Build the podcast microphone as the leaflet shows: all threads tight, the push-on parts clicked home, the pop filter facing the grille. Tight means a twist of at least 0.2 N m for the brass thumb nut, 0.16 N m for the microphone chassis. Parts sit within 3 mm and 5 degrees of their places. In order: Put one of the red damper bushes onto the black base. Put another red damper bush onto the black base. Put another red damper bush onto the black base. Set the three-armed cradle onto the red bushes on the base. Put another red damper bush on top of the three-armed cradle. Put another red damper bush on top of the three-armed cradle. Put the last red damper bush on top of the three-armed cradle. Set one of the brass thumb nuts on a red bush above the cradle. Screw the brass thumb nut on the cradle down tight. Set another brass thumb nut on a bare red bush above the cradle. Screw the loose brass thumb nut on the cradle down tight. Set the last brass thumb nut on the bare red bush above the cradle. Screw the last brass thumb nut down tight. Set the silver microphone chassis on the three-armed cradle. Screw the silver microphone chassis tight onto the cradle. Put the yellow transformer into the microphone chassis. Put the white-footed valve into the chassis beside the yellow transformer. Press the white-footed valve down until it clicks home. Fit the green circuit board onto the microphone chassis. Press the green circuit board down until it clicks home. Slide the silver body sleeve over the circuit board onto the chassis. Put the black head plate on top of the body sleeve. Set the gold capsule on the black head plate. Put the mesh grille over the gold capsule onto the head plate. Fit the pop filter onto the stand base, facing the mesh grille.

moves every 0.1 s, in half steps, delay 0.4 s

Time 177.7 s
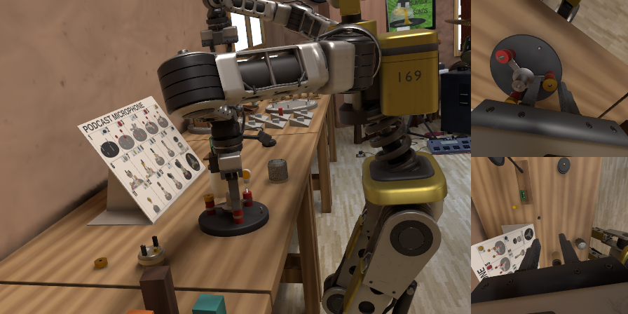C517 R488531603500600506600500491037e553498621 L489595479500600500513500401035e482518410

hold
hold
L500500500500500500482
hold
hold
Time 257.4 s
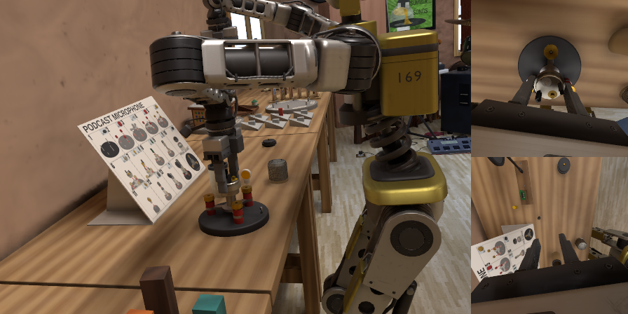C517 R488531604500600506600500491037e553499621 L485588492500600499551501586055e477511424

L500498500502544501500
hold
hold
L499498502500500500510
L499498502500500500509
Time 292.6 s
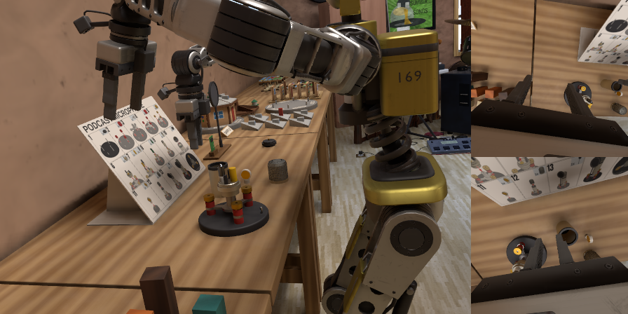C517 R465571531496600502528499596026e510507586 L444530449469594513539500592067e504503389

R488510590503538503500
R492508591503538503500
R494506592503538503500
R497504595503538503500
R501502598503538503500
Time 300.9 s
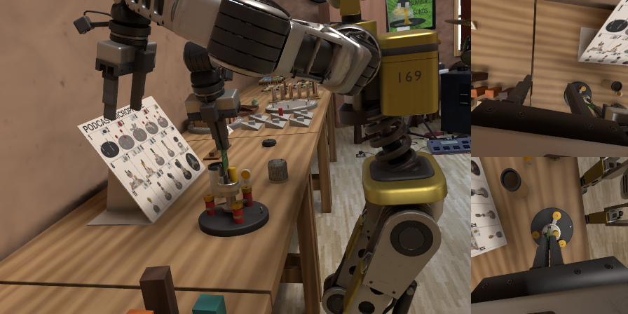C517 R485564492507597525597499476005e505498545 L444530449469594513539500592067e504503389

R499500498
R499500496
hold
R500500500496500501500
R499500502491500502500
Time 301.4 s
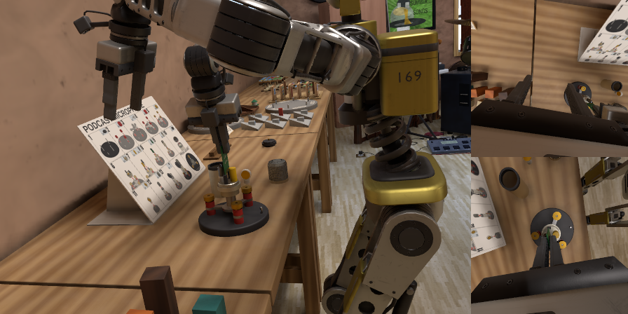C517 R485566492507596525597499475005e505499545 L444530449469594513539500592067e504503389

R501502502491500502500
R499502502493500502500
R499502502496500501500
R499502502
R500502500498500499500
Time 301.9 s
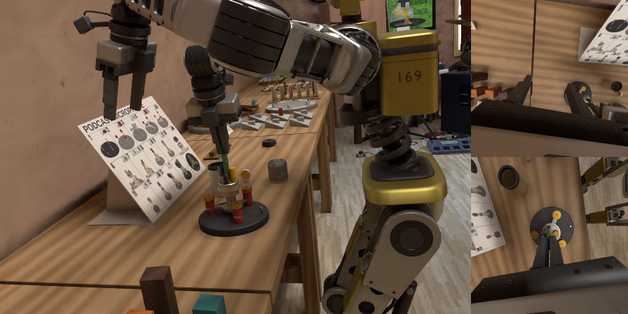C517 R485566492506597523597499476005e505499546 L444530449469594513539500592067e504503389

R500502500
hold
hold
R500510500
R502518501
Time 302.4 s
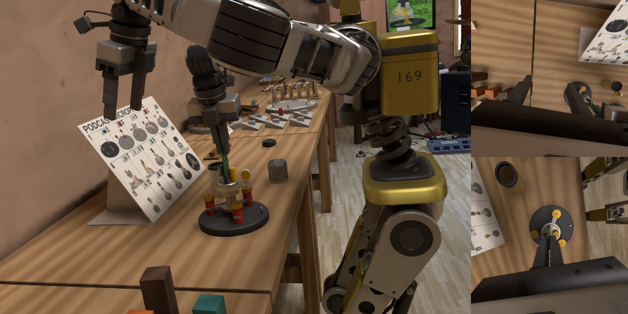C517 R485567492506598519597499476005e505499549 L444530449469594513539500592067e504503389

R500522500
R500520500
R499512502
hold
hold
R500502500
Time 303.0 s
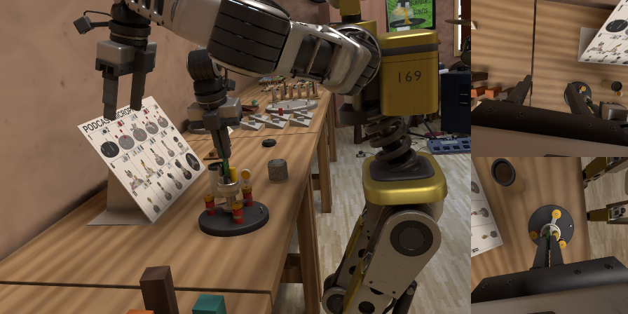C517 R485570492506598519597499476005e504501549 L444530449469594513539500592067e504503389

R500502500
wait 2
R499510502
R499518502
R499522502499500502500
R499526502
R499526502498500499500
hold
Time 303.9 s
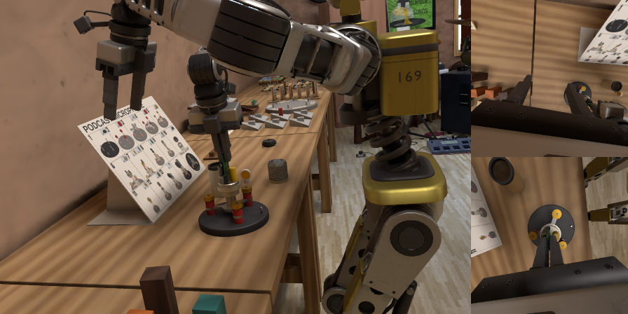C517 R485571492506598519597499476005e504502549 L444530449469594513539500592067e504503389

R499516502
R500506500500500500500
R500504500
hold
hold
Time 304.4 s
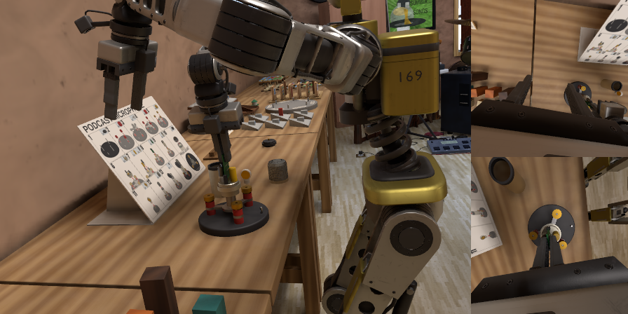C517 R485571492505598519597499476005e504502549 L445530449469594513539500592067e504503389

hold
R500504500500500500510
hold
hold
hold
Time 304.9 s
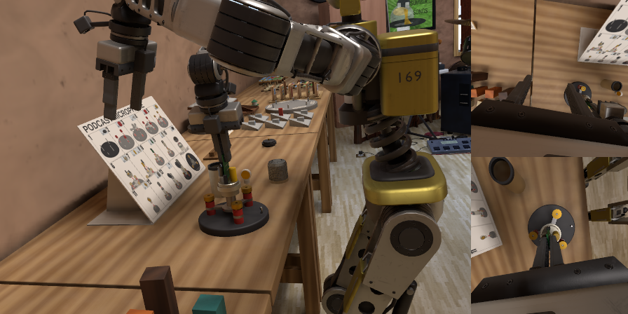C517 R485571492506598519597499476005e504502549 L444530449469594513539500592067e504503389

R500498500
R500484500
R500468500
R500462500
R500464500498500499500
R502480501489500503500
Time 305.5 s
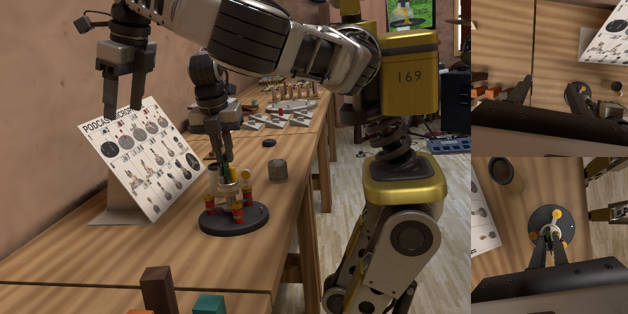C517 R485571492506598519597499476015e504502549 L444530449469594513539500592067e504503389

R504496499479500506485
R505506497475500507500
R505506497477500506500
R503504497484500504500
hold
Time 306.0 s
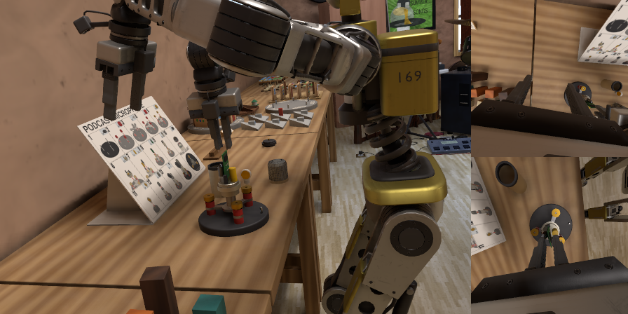C517 R486564492505599516597499476015e505498552 L444530449469594513539500592067e504503389

R500502500
R500504500
R500510500
R500512500
R500508500
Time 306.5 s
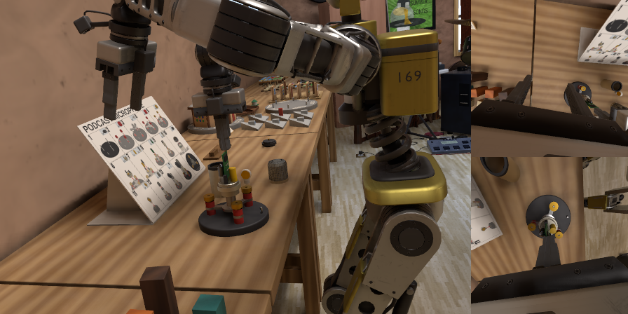C517 R486565492500600499597500476000e505499561 L444530449469594513539500592067e504503389

R500504500
hold
hold
R500514500
R500524500
R500530500
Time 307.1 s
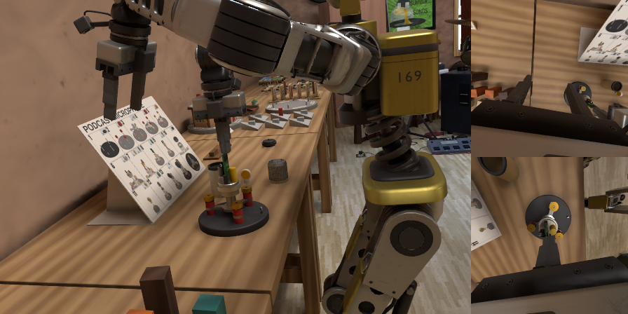C517 R486567492500600499597500476000e505500561 L444530449469594513539500592067e504503389

R500534500
R500534500501500496500
R500530500
R500518500
R500504500501500498500
R500502500
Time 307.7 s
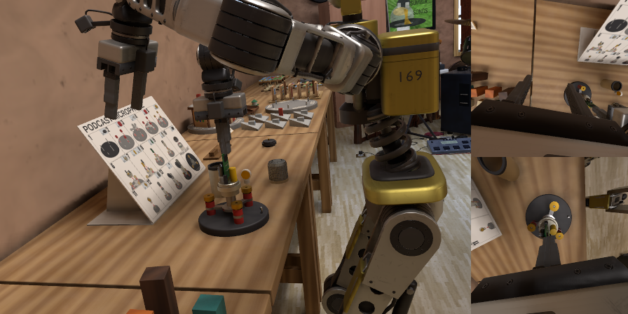C517 R486567492499600499597501476000e505500561 L445530449469594513539500592067e504503389

hold
hold
R500504500
R500506500
R500514500
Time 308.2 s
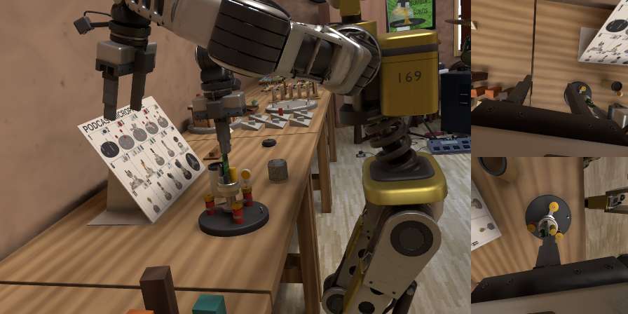C517 R486567492500600500597500476000e505500561 L444530449469594513539500592067e504503389

R500526500
R500534500
R502540501
R502542501501500496500
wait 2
R500514500
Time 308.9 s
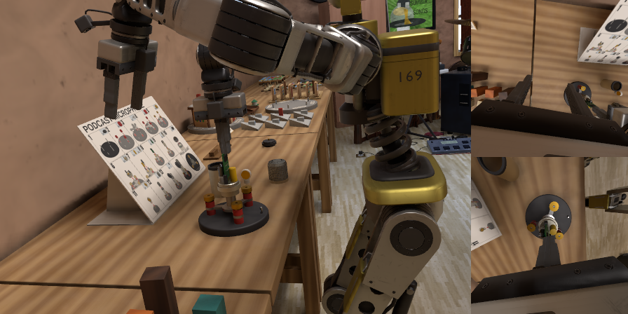C517 R486567492499600499597501476000e505500561 L445530449469594513539500592067e504503389

R501486502
R500460513503490497500e508474507
R502438530504480499500 L503500505500500500509
R501440554506470500500 L513512529497498497500
R501452575507464498500 L521528558496496493500e476480526
R498462591509462498500 L528540583496496491500e465474540
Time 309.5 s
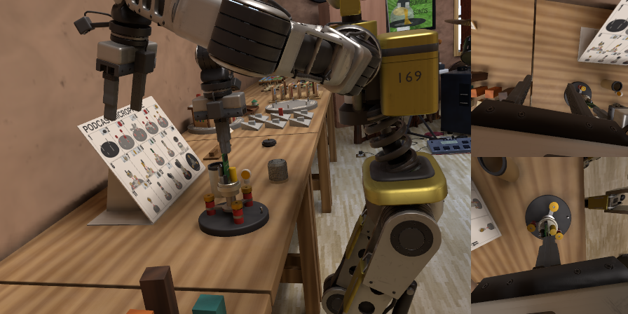C517 R486566492501600500597499476000e505500561 L444531449469594513539500592067e504503389

R501468596508462500500 L533542593496496491500e458474550
R503470599508462500500 L537546596497496489500
R500474602510462503500 L537546596496496491500
R499476604510462503500 L534546597496496491500
R499476604510462503500 L534546597498496491500
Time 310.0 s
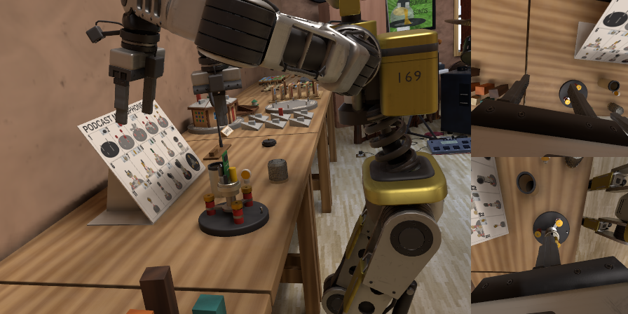C517 R486552508500600506600499503000e509493573 L448535460473596511537500593076e499499394

R499474604508462502500 L534546597498496491500e458488586
R501476604508462502500 L535544595496496491500e462490593
R500476606509462505500 L537544596496496491500e468496597
R498476606509462505500 L536546598498496491500
R498476606507462504500e570514560 L534546597498496491500
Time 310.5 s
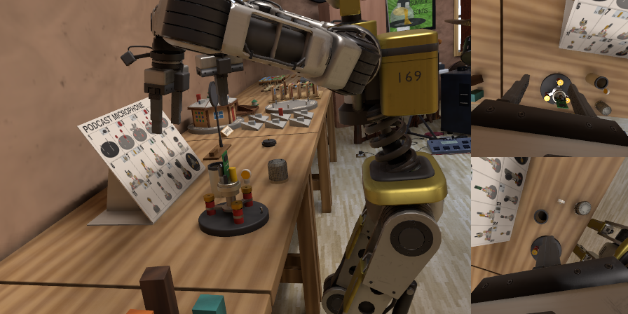C517 R487545535495599513593500538000e520492594 L458548486481598506533500594076e486495413

R500476606507462506500e577516558 L534546597499496489500
R500478608507462506500e577522551 L535548594499496489500
R498478606507462506500e575526545 L534552591498496491500
R498478601505462506500 L531560586498496491500
R499478596504462507500 L526568574498496491500
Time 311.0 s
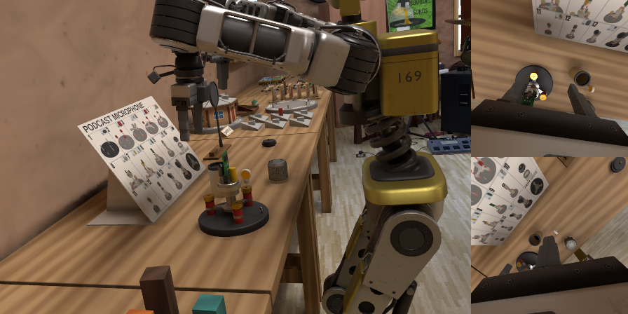C517 R486538563486598516574500567000e537496612 L467560512490599503530501596076e478495439

R500484587504462507500 L516568546
R499486575504462507500 L507558519501498498500
R498492551504468507500 L501534502
R498496529503474505500 L500512500
R499500512501486502500
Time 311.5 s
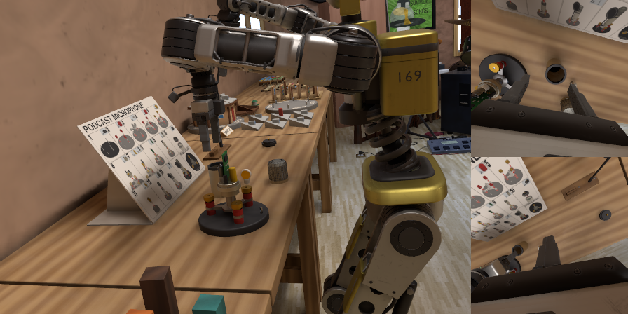C517 R486532591475596512546501589000e556502623 L476575536499600500526500597076e477505465

hold
R500500500502500501500
hold
hold
hold
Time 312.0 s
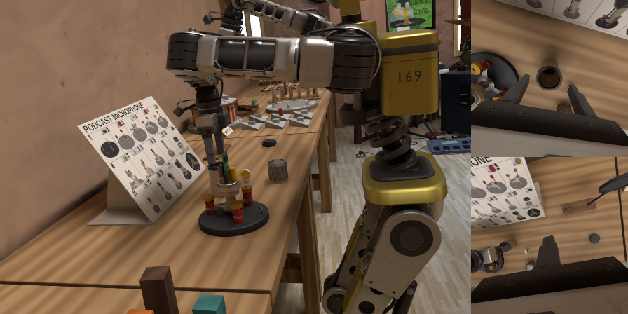C517 R486530604467594507522501598000e565507626 L477583538500600500525500597076e477509468

L500522500
L500542500
L500552500
L500546500
L500532500
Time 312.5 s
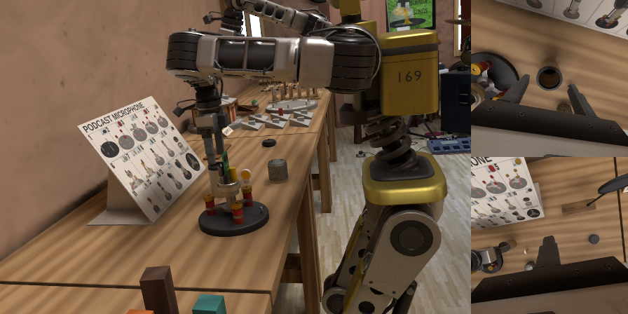C517 R486530604467594508522500598000e565507626 L476583538500600500525500597076e477509468

L500516500
L500506500
hold
L500500500500500500460
L500500500500500500460
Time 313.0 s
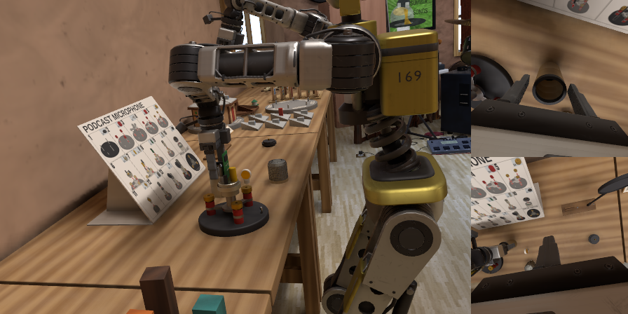C517 R486530604467594508522500598000e565507626 L476594538500600500525500597076e476516470

L500500500500500500460
L500500500500500500490
L500500500500500500490
L500500500500500500490
hold
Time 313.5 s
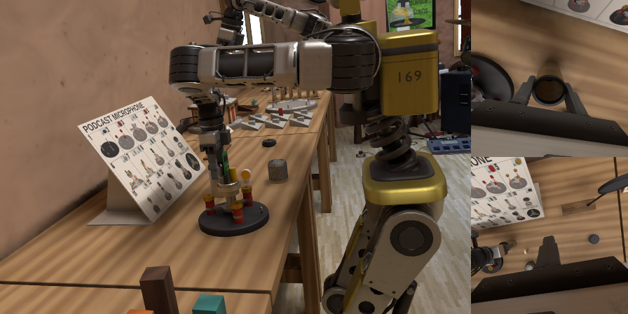C517 R486530604467594508522500598000e565507626 L477595538500600500525500597055e476516470

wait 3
L501472498
L502442492
L505420476
L508414459e497442453
L510416445e499440439
L512420437
L512424431
L512426429
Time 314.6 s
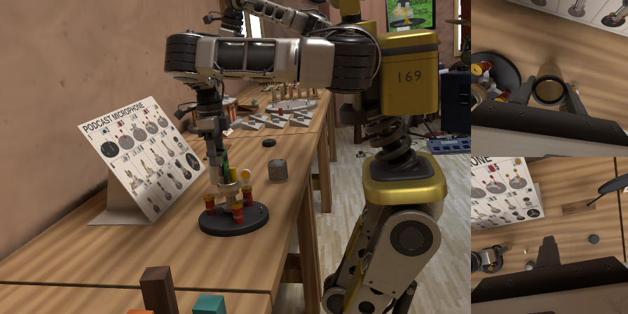C517 R486530604467594508522500598000e565507626 L477585536500600500525500597055e476510466

L513428427
L513428427
L513428427
L514430425e528470425
L515444421498502499500e531476423
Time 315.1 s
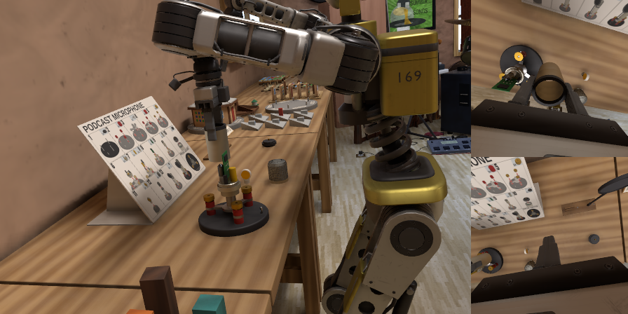C517 R486530604467594508522500598000e565507626 L480561517499600501525500597055e477496447

L514466423
L509504448
L504534478
L501532496
hold
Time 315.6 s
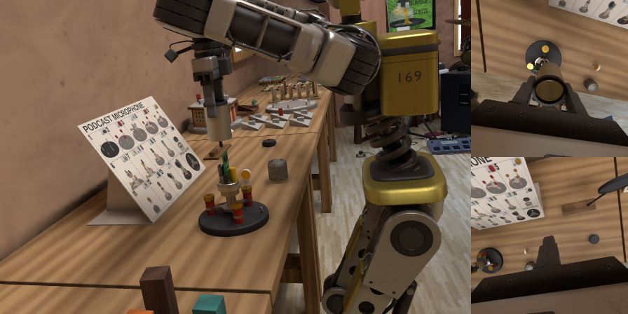C517 R486530604467594508522500598000e565507626 L484544497499600500526500597055e483489426

hold
hold
L498506501
L499514502
L500518500
L500518500
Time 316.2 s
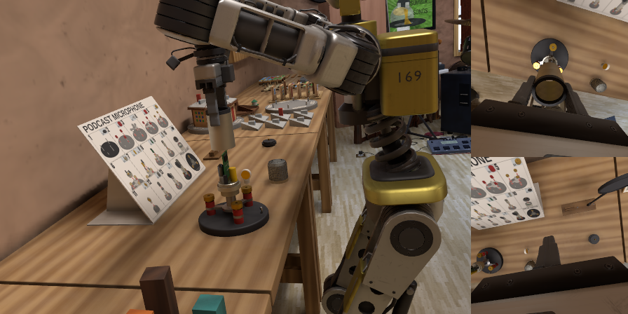C517 R486530604467594508522500598000e565507626 L485549492500600500526500597055e484492420

L500522500
L500526500
L500528500
L500526500
L500526500e497506503
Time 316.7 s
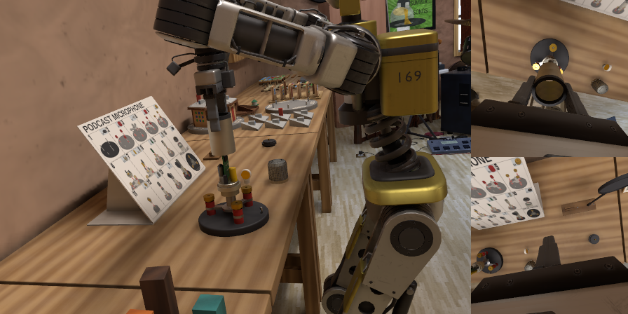C517 R486530604467594508522500598000e565507626 L485552492500600500526501597055e483493420

L500526500e497504503
L500526500
L500526500
L502516501
hold
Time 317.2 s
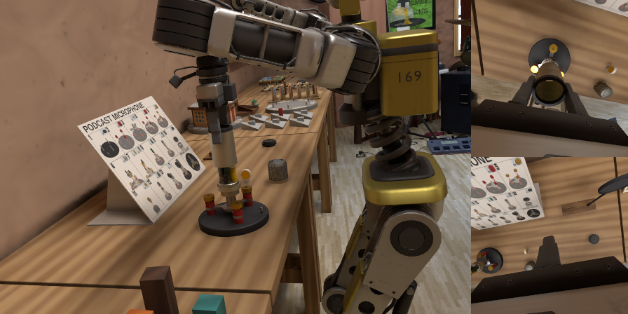C517 R486530604467594508522500598000e565507626 L485560492500600500526500597055e482496421

R500500500
hold
hold
hold
L498510499
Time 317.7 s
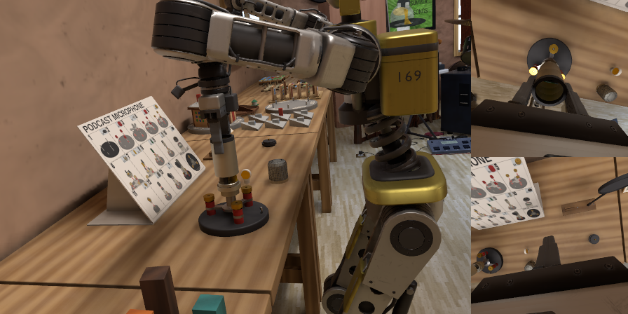C517 R486530604467594508522500598000e565507626 L485565492500600500526501597055e481498421

L498520499
L500526500
L502524501
L500514500
L500504500
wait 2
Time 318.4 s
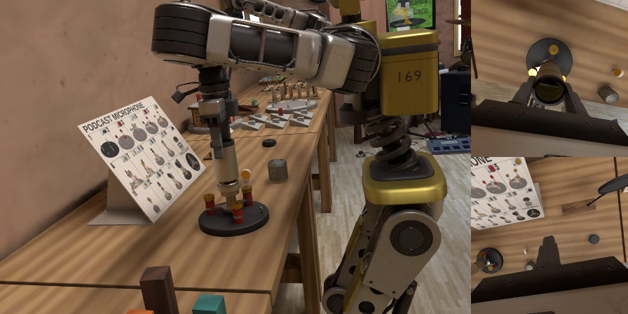C517 R486530604467594508522500598000e565507626 L485568492500600500526500597055e480500422

L500504500
L500508500
hold
hold
L500508500
L500514500
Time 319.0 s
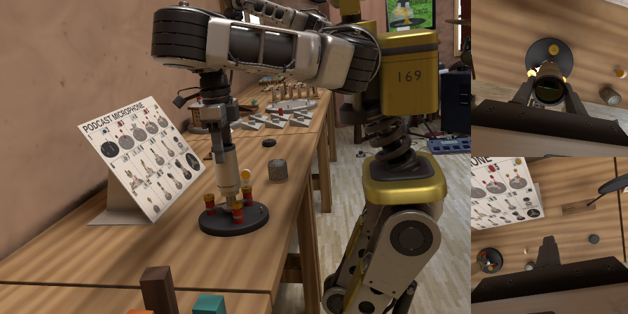C517 R486530604467594508522500598000e565507626 L485571492500600500526500597055e480501422

L500518500
L498520499
hold
L498516501
L498510501
L499502502
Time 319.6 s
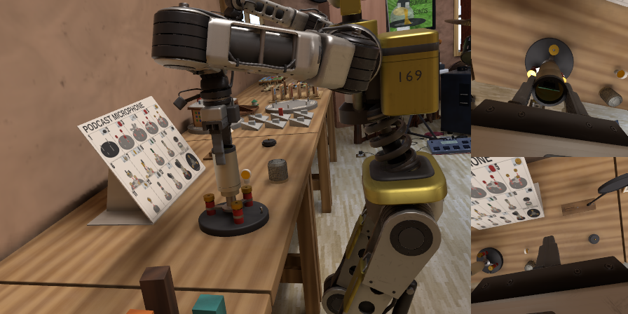C517 R486530604466594508522500598000e565507626 L485571492499600500526501597055e479501422

L499500502
hold
hold
hold
R500508506498510499540 L498500501500500500512
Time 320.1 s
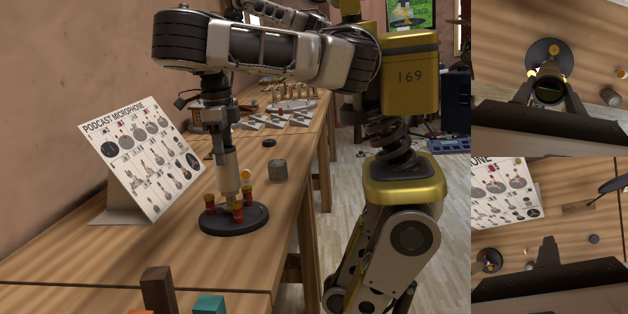C517 R486530604467594508522500598000e565507626 L485571492499600500525500597055e480501422

R502518513499522498540 L498496501
R505528520499532496540 L499476502
R506532523499536496540 L500454500e510474495
R507534525499536498536 L499438498e515466492
R507536525497536497500 L492432491501502502500
R507538525497536497500 L473430471502502509500
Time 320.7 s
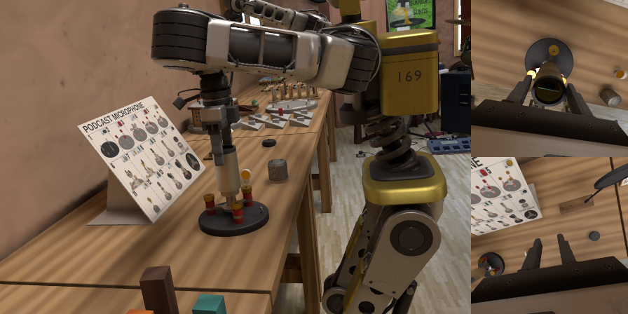C517 R486533606469594510532500595040e565507626 L485571492499600500525500597067e480501422

R507538525497536495500 L452434451503502511500
R509538526497536495500 L441444437504504514500
R511538526499536498500e506506502 L435454431504504514500
R516540530499538498500e514502502 L431460428504502516500
R518540530497536497500e516506503 L431462428504502516500
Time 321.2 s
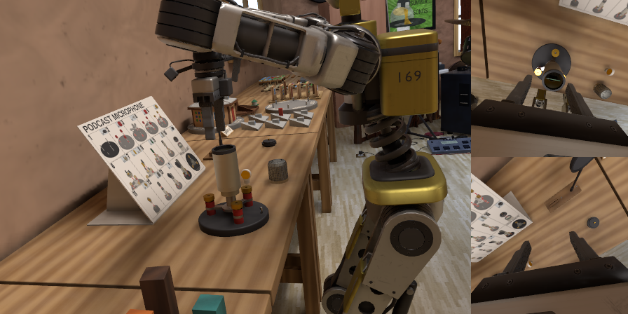C517 R488542612477596518562501578076e566510627 L481553488495600501526500596067e484494417

R522540533496536499500e516512503 L432462426504504516500
R523542536498536499500e517516505 L431460428504504516500e536514456
R527544537498538499500 L431460428504504516500e531512463
R531546538496536499500 L433462430504502516500e527512470
R534546541496536499500 L441468437504502514500
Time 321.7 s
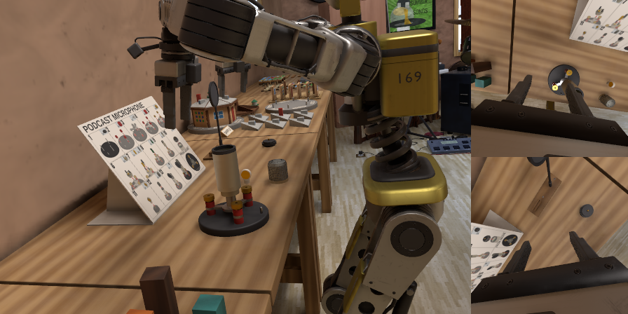C517 R492553620487597521585500553076e567512627 L463541469482598506529499596067e494498399

R537546544498536499500 L454474451503502511500
R539546545498536499500 L474484474502502507500
R541548545498536499500 L490494491
R542550548498538499500
R543552546498538499500
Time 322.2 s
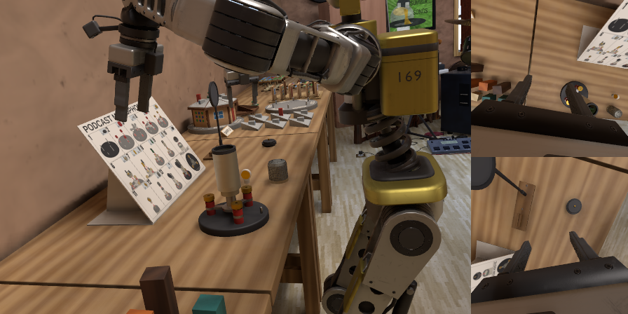C517 R500565630495597522598500521076e573516628 L446532451470595511532499595067e502502390

R542554543498536499500
R540556543500536500500
R535560537500536500500
R530564532498534501500
R519562520498524501500
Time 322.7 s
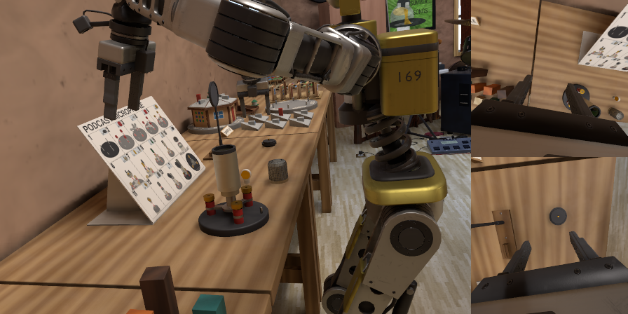C517 R511578643503598521599500486076e581520628 L444530449468594512533499594067e504503389

R508554509500512500500
R500532500
hold
hold
hold
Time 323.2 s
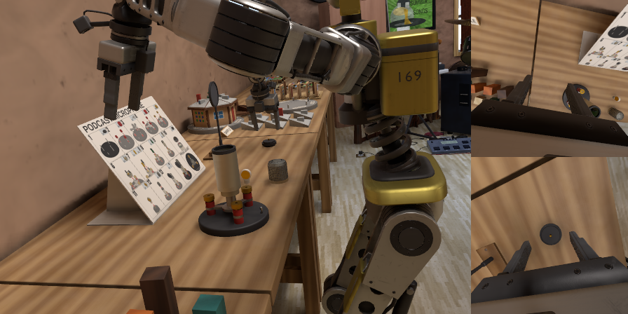C517 R519595651508598518591500459076e583522628 L444530449468594512533499594067e504503389

R500516500
R500534500
R502540501
R502536501
R500526500
R500514500
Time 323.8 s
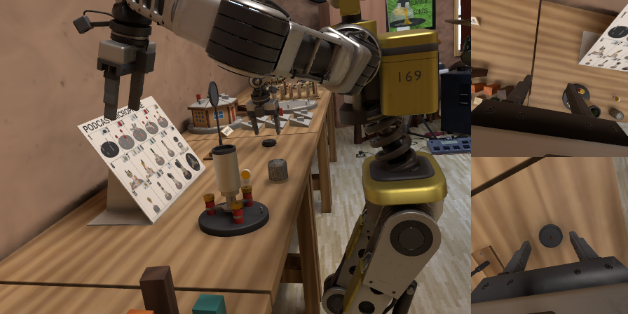C517 R519599651508598518591500459076e582523628 L444530449468594512533499594067e504503389

R500506500
hold
R500500500
R500500500500500500460
R500500500500500500460
